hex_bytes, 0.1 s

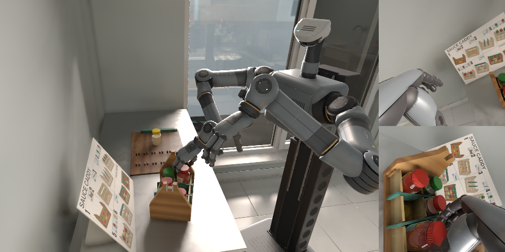R -12 680 935, -21 93 32, -83 0 -55, 40, tips 17 16 124, 26 74 125, 6 71 125, -14 42 57. L 112 413 647, 0 100 0, 90 0 43, 96, tips 17 13 122, 29 -106 123, 6 -107 125, -18 -107 121. Camera 811, 1 45 89, 100 -2 0

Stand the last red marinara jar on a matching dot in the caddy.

81B7FA849800800800BB0800800800800800800800800800800800800800800800800800800000800800800800800800800800800800800800
